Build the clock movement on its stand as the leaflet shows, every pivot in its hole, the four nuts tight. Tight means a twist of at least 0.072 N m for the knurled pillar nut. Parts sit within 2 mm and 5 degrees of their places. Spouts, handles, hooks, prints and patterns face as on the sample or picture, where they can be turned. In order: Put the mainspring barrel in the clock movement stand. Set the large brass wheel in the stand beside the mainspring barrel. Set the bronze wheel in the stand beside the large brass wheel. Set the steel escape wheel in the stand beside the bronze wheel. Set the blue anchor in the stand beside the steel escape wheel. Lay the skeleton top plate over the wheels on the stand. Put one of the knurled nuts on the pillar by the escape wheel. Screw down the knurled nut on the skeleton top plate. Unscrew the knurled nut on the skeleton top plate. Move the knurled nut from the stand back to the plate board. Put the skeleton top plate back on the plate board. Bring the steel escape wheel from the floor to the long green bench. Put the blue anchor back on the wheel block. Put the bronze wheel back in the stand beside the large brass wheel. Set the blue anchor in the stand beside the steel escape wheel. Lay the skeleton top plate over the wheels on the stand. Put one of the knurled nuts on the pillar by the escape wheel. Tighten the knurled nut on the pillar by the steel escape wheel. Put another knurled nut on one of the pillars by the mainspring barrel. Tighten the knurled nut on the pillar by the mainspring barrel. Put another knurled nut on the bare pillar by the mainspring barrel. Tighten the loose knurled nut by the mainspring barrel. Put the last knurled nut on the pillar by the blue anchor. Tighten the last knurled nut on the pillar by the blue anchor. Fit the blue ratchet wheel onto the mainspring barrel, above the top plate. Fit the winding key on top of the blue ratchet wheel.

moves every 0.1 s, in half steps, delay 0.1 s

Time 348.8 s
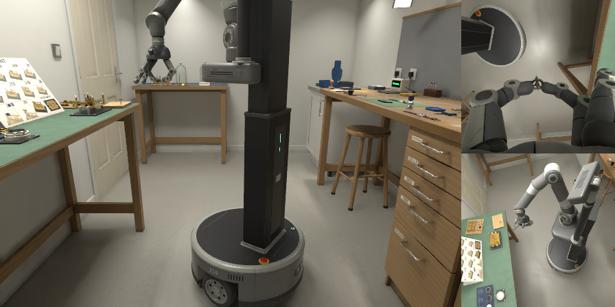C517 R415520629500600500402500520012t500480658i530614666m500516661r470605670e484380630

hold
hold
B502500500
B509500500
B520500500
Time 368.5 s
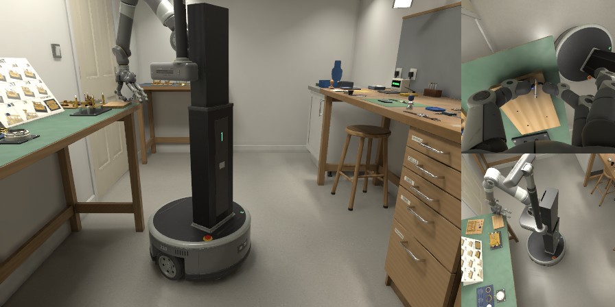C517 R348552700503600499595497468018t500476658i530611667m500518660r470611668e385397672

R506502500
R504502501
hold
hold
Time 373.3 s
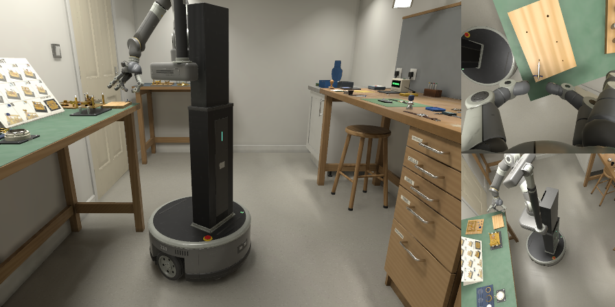C517 R350539703481593469405491531028t500473658i530625657m500524660r470625657e430402718

R503500509469488519500e579582582
R503500509467494518500e571586570
R503502506469496516500e565588562
R503504506469496516500
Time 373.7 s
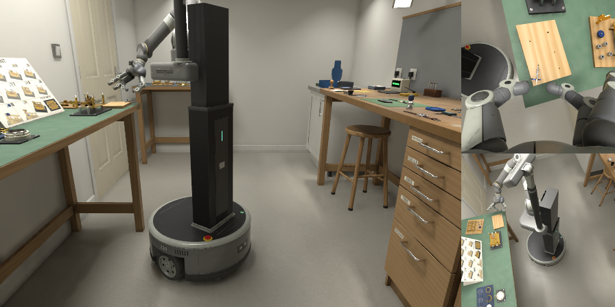C517 R350539704472580448405485527028t500473658i530625657m500524660r470625657e446420734

R503506509466496516500
R503510509466496516500
R503514506469496516500
R501516504469496516500
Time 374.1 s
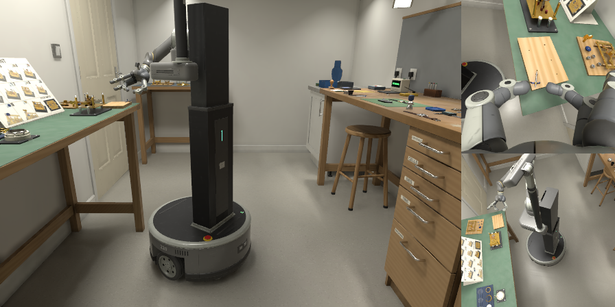C517 R351540705465561429406479528028t500473658i530625657m500524660r470625657e456442743

R501518504470496515500
R501520504471496514500
R501518501471496514500
R500518500474496514500
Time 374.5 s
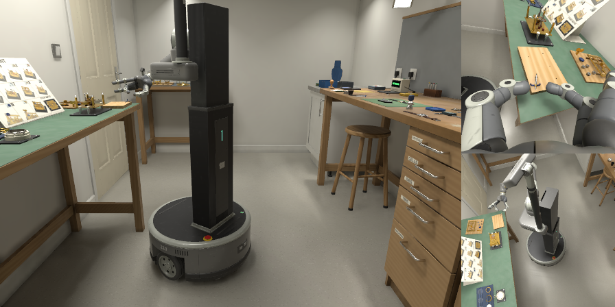C517 R351543706462539416408475531028t500473658i530625657m500524660r470625657e458462747

R500518500476496512500
R500518500477496511500
R500518500480496511500
R500516500486498508500
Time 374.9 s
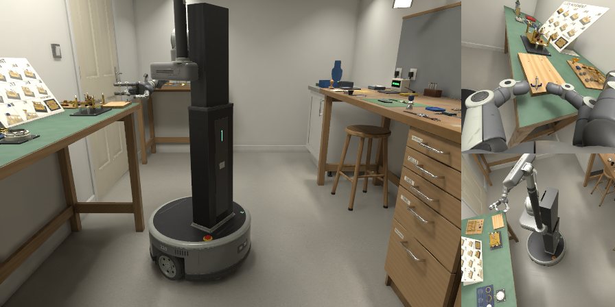C517 R351547706462520410410472532028t500473658i530625657m500524660r470625657e457478747

R499514499
R499510499
hold
R500502500
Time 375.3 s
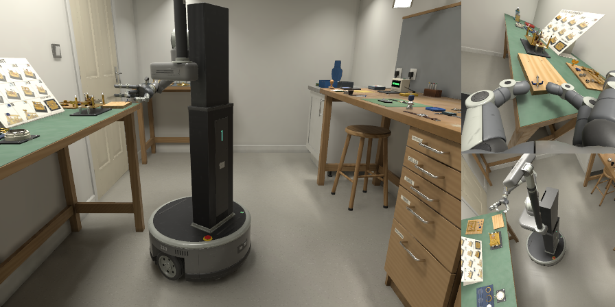C517 R351549706461517409410472533028t500473658i530625657m500524660r470625657e456481747

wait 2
R497506497497500500500
R493510493496502501500
R492510489496502501500
R495508486
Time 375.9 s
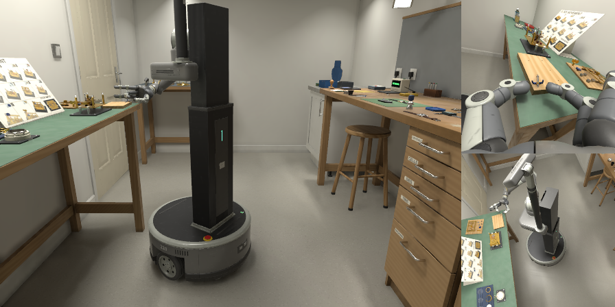C517 R350550705461515409410472534028t500473658i530625657m500524660r470625657e455484747

R495506486
R493504487
R496502490
R497502491
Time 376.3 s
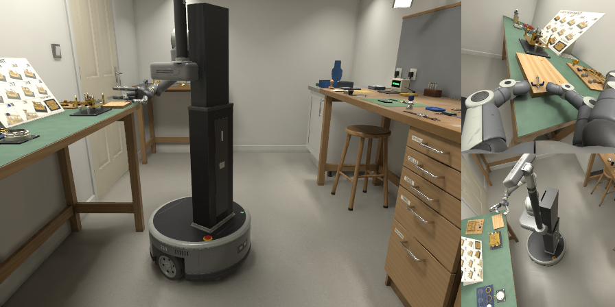C517 R348552702461515409410472534028t500473658i530625657m500524660r470625657e455485747

hold
hold
hold
Rt500505500m500495500
hold
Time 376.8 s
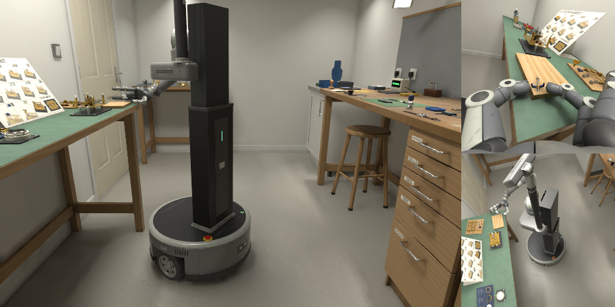C517 R348552701461515409410472534028t500473658i530625657m500524660r470625657e455485747

Rt500505500m500495500
Rt500499500m500495500
Rm500495500
Rt500500499i500499501m500499499r500499501
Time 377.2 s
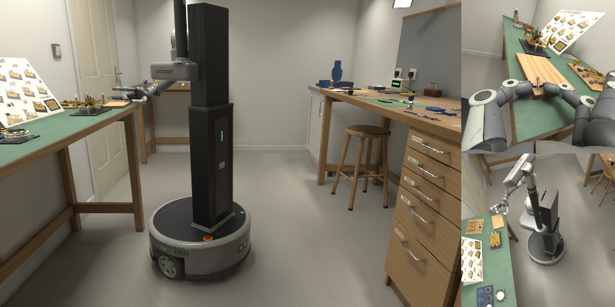C517 R348552701461515409410472534019t500476658i530625657m500518660r470625657e455485747

Ri500496503m500500499r500496503
Rt500503499i500495505m500499499r500495504
R500498500i500494505r500495504
R500494500i500495504r500495504
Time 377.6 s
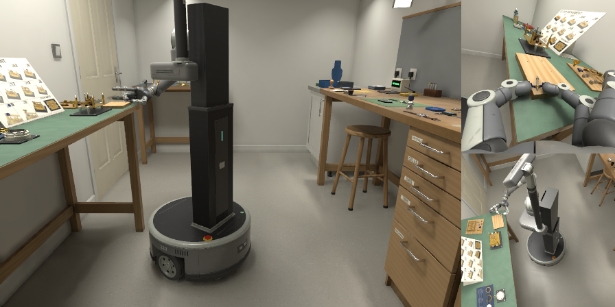C517 R348552701461515409410472534018t500476658i530621660m500518660r470621660e455485747

R497492500
R496492499r500497503
R492492497i500499501
R487490496
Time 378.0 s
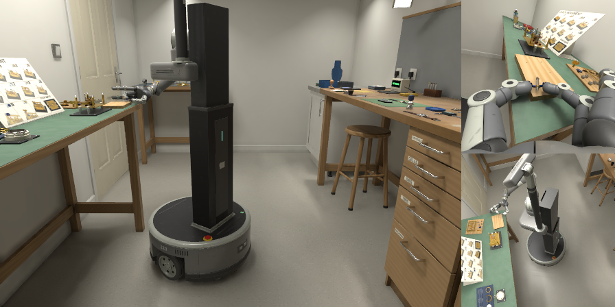C517 R348550701461515409410472534018t500476658i530616664m500518660r470617663e454484747

R486492494r500502498
R486494494
R489496497
Rr500498501
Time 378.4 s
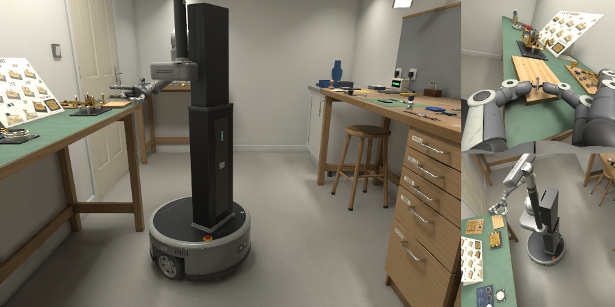C517 R345549700461515409410472534018t500476658i530616664m500518660r470618663e452483747

hold
hold
R499492496509502497500
R496482493518502493500
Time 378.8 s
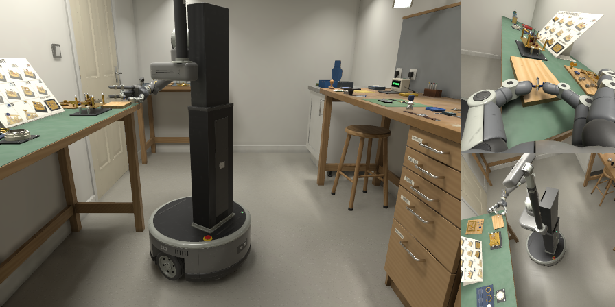C517 R344548699460517410410472534018t500476658i530616664m500518660r470616664e453481748

R496478493523500489500e501432504
R496482493524502488500
R496482490527502488500
R496480490530502488500
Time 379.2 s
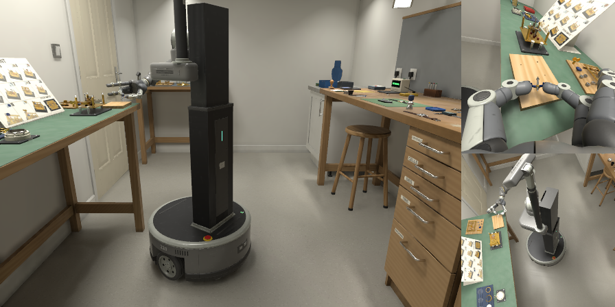C517 R343544698462537415408474530018t500476658i530616664m500518660r470616664e452465748

R493482487531502486500
R493482487530502485500
R493482487533502485500
R492484486534502484500
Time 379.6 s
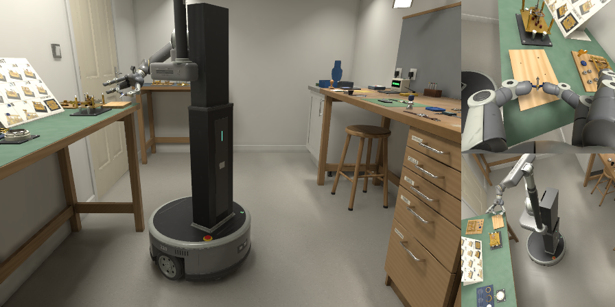C517 R342541695466560428406478526018t500476658i530616664m500518660r470616664e447443744

R492486483534502484500
R492486483536502485500
R493486484536502485500
R495486483534502484500
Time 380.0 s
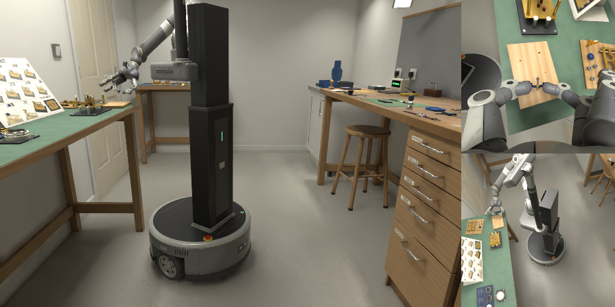C517 R340539692473581447404483522018t500476658i530616664m500518660r470616664e434419733

R493488482534500484500
R493488482536500485500
R493486482536494488500
R493486482534486489500e445444414
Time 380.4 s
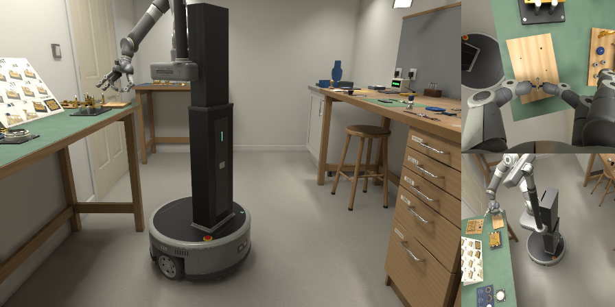C517 R339536689484594470402488517018t500476658i530616664m500518660r470616664e419400713

R495486483533482491500
R495486483531480492500
R493482476530478491500
R492476466527474491500
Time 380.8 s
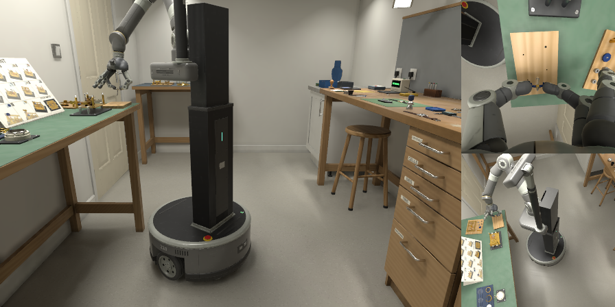C517 R338533685493599492400493500018t500476658i530616664m500518660r470616664e410392696

R492470460523472492500
R495466455518472493500
R494466453511472497500
R491468450504470499500
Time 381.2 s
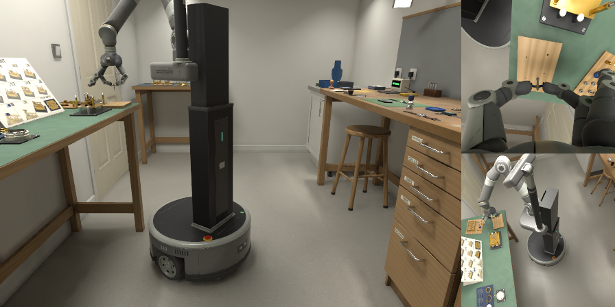C517 R336526676497600505402498478018t500476658i530616664m500518660r470616664e408387684

R490474449501468499500
R487480449500470500500
R485488447500470500500
R483494445500470500500
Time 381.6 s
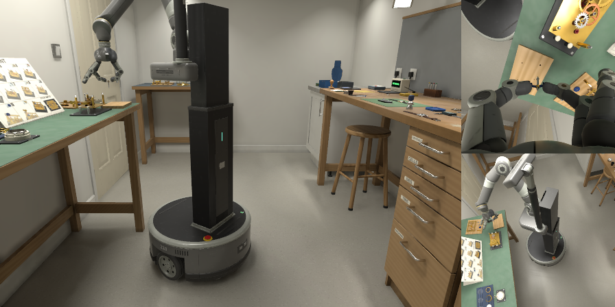C517 R334521664496600505410499455018t500476658i530616664m500518660r470616664e407386680

R478498437500472500500
R474502430500474500500
R474504425500476500500
R474504427500476500500e459518492
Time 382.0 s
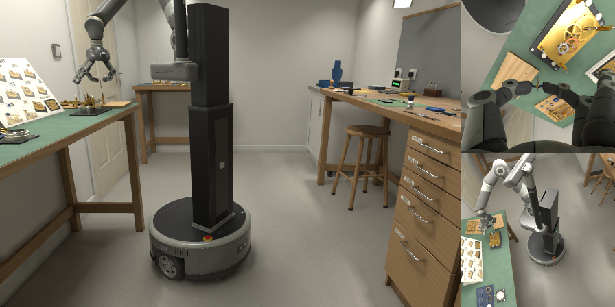C517 R328522649496600505421499438018t500476658i530616664m500518660r470616664e400389678

R481504440500478500500e466518497
R485502456500482500500
R488502464499490501500
R489500469
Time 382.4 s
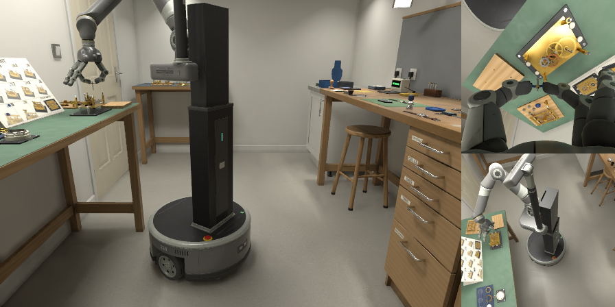C517 R325522638495600504430499428018t500476658i530616664m500518660r470616664e394392677

R493502482
hold
hold
R501498501500498500500
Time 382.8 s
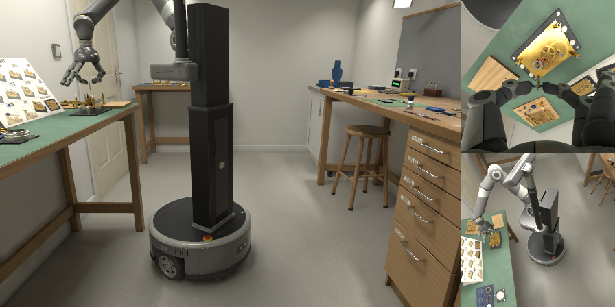C517 R324523636495600504430499428018t500476658i530616664m500518660r470616664e392392676

hold
hold
hold
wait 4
R499516501500502500500
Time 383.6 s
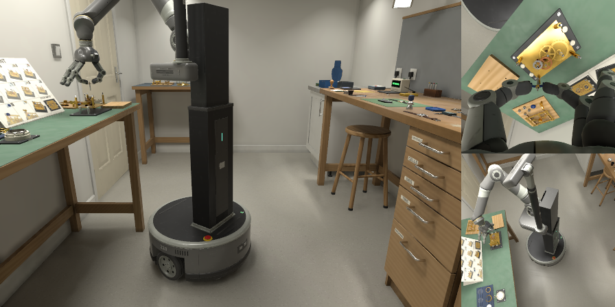C517 R324522636495600504431499428018t500476658i530616664m500518660r470616664e392392676

R497536503
R499550501
R500554500
R500544500
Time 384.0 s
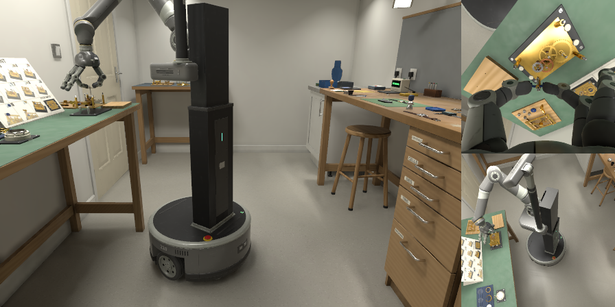C517 R323531636495600504430500428018t500476658i530616664m500518660r470616664e386397676

R501528499
R501512501501500501500
hold
R500500500
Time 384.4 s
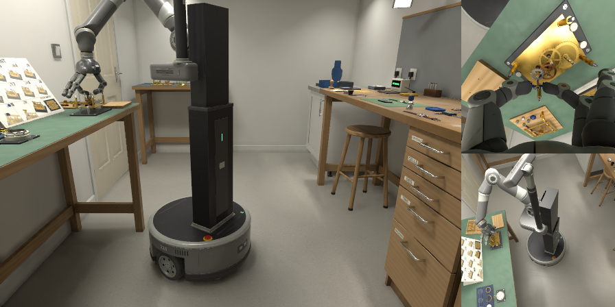C517 R323536636495600505430500428018t500476658i530616664m500518660r470616664e384398675

hold
R500500500
R500500500
R500502500
